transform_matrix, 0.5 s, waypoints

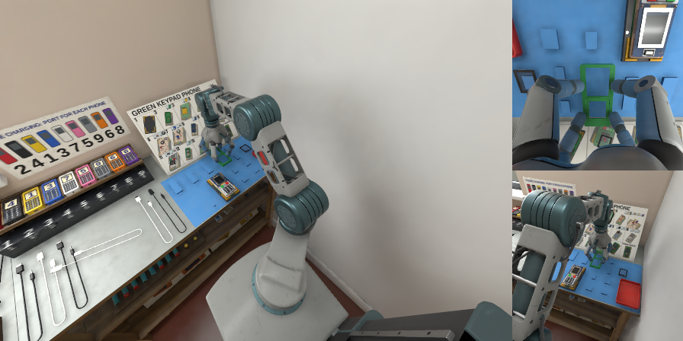R 628 -97 58, 0 0 -100, 58 81 0, 67, tips 0 -43 157, 43 0 158, 0 43 157, -43 0 157. Base. Camera 5 119 666, 54 -37 -76, -57 -82 0
matrix: -0.811 0.585 0.002 0.628 0.585 0.811 0.002 -0.097 -0.001 0.003 -1.000 0.058; gripper: 0.067; thumb: 0.000 -0.043 0.157; index: 0.043 0.000 0.158; middle: 0.000 0.043 0.157; ring: -0.043 0.000 0.157
base: 0.000 0.000 0.000

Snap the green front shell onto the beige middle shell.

matrix: -0.811 0.585 0.001 0.525 0.585 0.811 0.002 -0.054 0.000 0.002 -1.000 0.073; gripper: 0.052; thumb: 0.000 -0.038 0.156; index: 0.036 0.000 0.156; middle: 0.000 0.036 0.156; ring: -0.037 0.000 0.155
